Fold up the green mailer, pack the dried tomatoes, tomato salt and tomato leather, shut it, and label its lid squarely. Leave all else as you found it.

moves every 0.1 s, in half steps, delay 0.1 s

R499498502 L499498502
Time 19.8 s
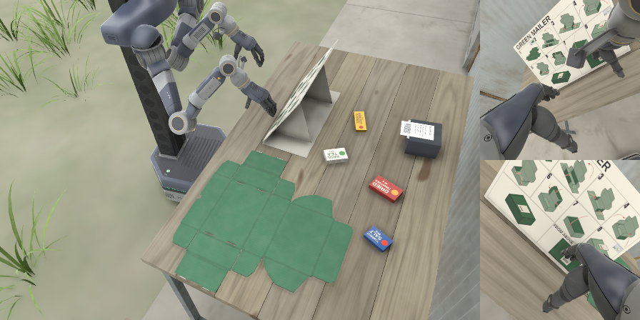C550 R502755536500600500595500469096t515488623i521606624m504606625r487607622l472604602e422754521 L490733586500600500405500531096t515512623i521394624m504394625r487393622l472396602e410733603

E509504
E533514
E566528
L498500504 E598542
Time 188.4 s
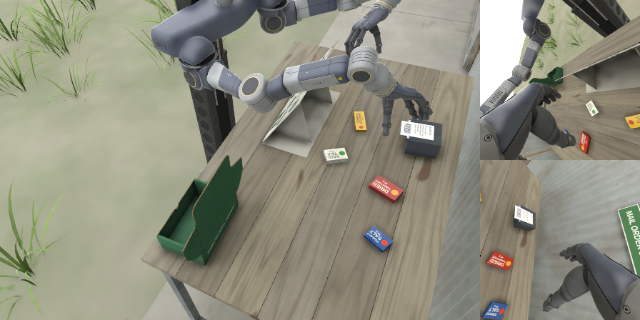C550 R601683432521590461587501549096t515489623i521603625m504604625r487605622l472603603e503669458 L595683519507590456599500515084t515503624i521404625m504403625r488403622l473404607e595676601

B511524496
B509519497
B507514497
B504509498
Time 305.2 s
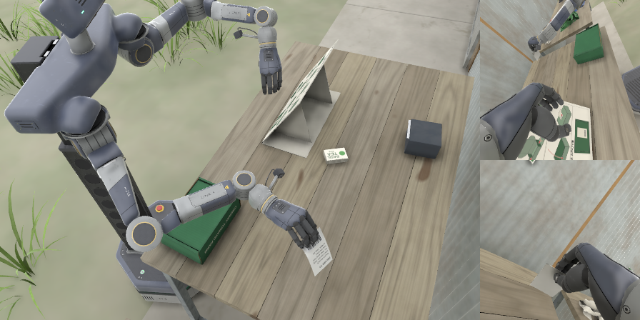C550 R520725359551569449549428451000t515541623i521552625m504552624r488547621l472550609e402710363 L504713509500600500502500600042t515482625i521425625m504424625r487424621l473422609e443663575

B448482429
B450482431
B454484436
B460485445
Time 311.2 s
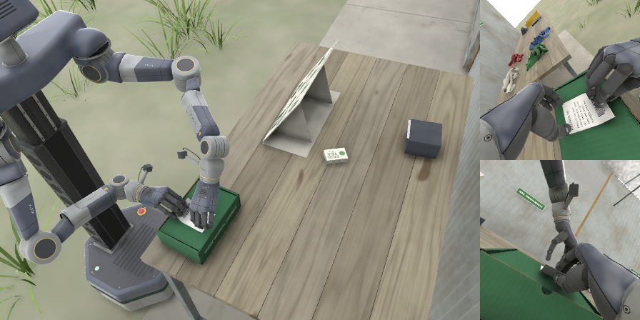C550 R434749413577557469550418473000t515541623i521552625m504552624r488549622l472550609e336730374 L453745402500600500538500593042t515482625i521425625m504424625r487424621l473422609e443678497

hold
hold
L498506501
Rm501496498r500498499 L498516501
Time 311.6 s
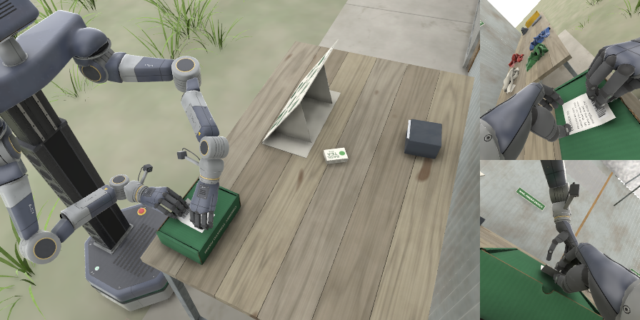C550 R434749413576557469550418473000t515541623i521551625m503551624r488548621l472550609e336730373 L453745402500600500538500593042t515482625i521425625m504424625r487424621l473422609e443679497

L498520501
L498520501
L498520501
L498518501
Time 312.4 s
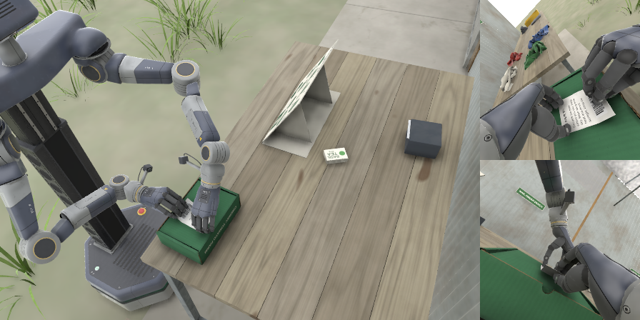C550 R434749413576557469550418473000t515540623i521551625m504551624r488548621l472550609e336730373 L453750402500600500538500593043t515482625i521425625m504424625r487424621l473422609e442682496

Rt501500500i500499500m500499500r500499500 L498510501
Rt500498500i500501500m500502500r500502500l500502500 Li499500500
Rt500497500i500503500m500503500r500503500l500503500 Lt500499499
Rt500496500i500504500m500504500r500505500l500505500
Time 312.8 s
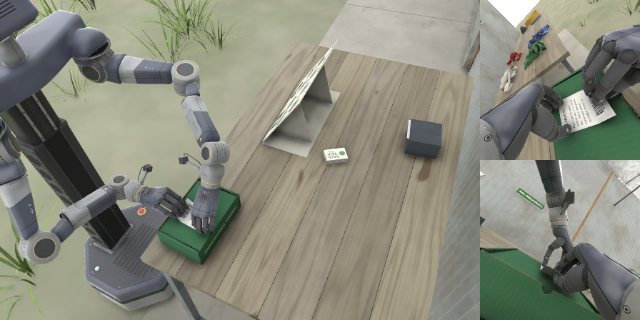C550 R434749413576557469550418473000t515539623i521552625m504553624r488549621l472551609e336730373 L453750402500600500538500593043t515482625i521425625m504425625r487424621l473422609e442682496

Rt500492500i500509500m500509500r500508500l500508500
Rt500491500i500508500r500508500l500509500
Rt500491501i500506500m500506501r500509500l500507500 Li500499501
Rt500493501r500507500l500507500
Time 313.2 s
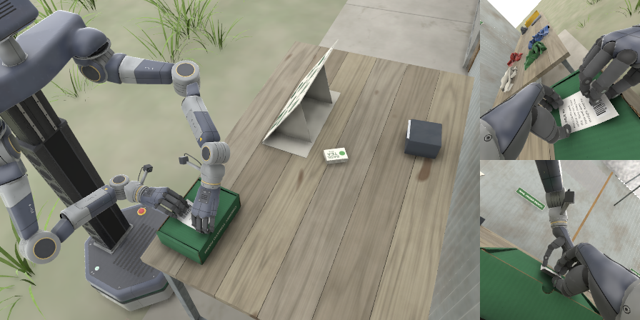C550 R435749413576557469550418473014t515532623i521561625m504561624r488558621l472560609e336730373 L453750402500600500538500593043t515483624i521425625m504425625r487424621l473422609e442682496

Rt500493502 Lt499497501m500499501
R498500501t499492501i500501500 Li500498500
Rt499492502
R499498503 Li500498500
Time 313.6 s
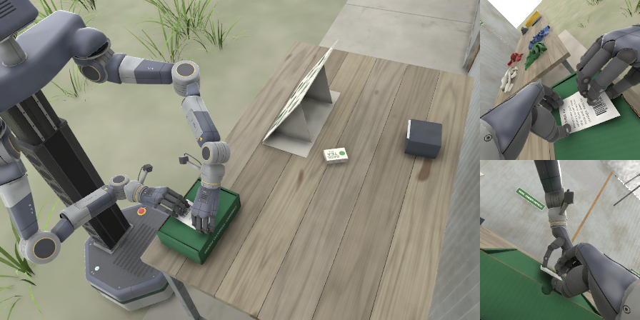C550 R435749413577557469550418473018t515530624i521563625m504563625r488564621l472566609e336730373 L453750402500600500538501593042t515482625i521425626m504424626r487424621l473422609e442682496

R496498502
R496498502 Li500501500m500501500
R496498502
R493498504 L497510504
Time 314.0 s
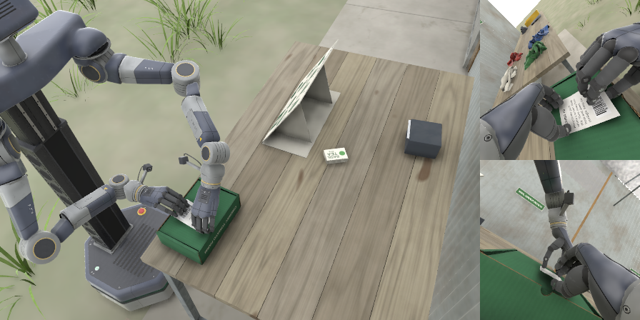C550 R434748413577557469550418472020t515528625i521563625m504563625r488564621l472566609e336730373 L453750402500600500538500593043t515482625i521424626m504424625r487424621l473422609e442682496

R487498509
R481500512
R482500509
R481500510t500497500
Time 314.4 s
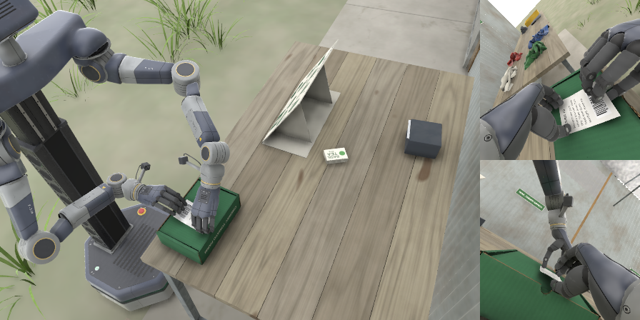C550 R432748415577557469550418472022t515526625i521563625m504563625r488564621l472566609e335730374 L453750402500600500537500593042t515482625i521424626m504425625r487424621l473422609e442682496

R478498514t500498500 Lt499499499m500500499
R474498516t500498500
R471498518
R474496516t499498500
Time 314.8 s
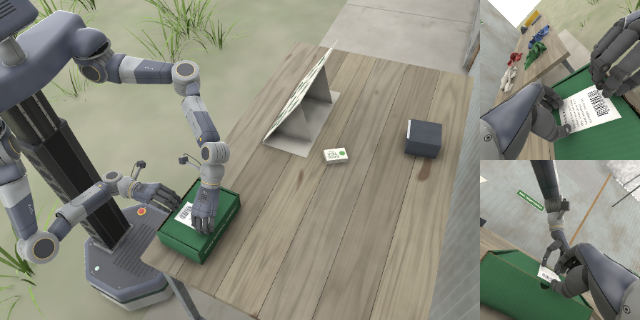C550 R427747417576557469550418473020t515528624i521563625m504563625r488564621l472566609e334730374 L453750402500600500538500593042t515482624i521425625m504425624r487424621l473422609e442682496

Lm500500501
Rt501498500
Rt501502500
Rt501504500
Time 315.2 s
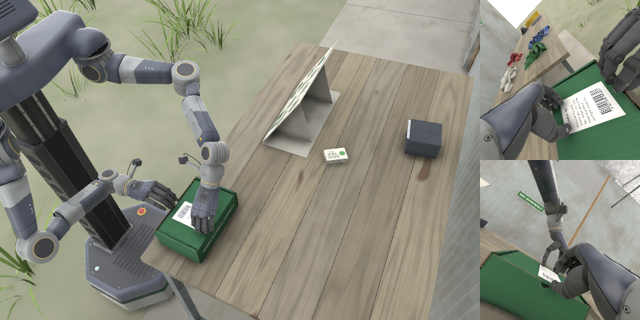C550 R424747419577557469550418473022t514526624i521563625m504563625r488564621l472566609e333731374 L453750402500600499538501593041t515481624i521425625m504425625r487424621l473422609e442682496

Lt498500501
hold
Rt500501500
R502500499
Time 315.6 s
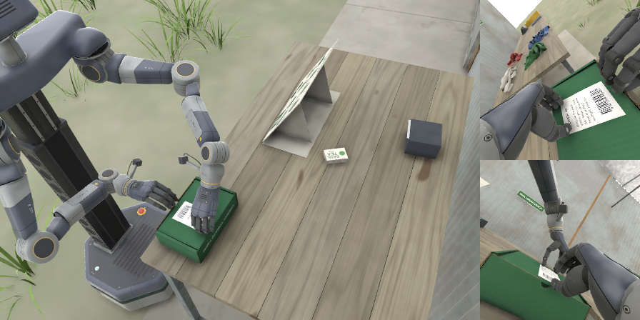C550 R425747419576557469550418473018t515530624i521563625m504563625r488564621l472566609e333731374 L453750402500600500538500593041t515481625i521425625m504425625r487424621l473422609e442682496

Lt498501500
hold
R498500501 Li499499500
R496498497t500496500i500504500m500505500r500504501l500504500 L499508503
R481486481t500487500i500513500m500513500r500512501l500513500 L491496509500498500500
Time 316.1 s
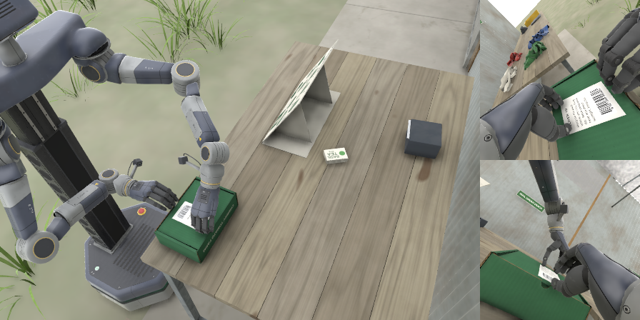C550 R425747419576557469550418473018t515530624i521563625m504563625r488564621l472566609e333730374 L453750402500600500538500593041t515481624i521425625m504425625r487424621l473422609e442682496

R464476465500498500500t500480500i500520500m500519500r500515501l500520500 L481484515500496500500t498502500i500499500
R454468456501496502500t500482500i500517500m500517500r500518500l501514501 L467478519t500501500
R453464450500492504500 L458484524t501500500
R463464447499486512500t500496500l501502500 L464498521
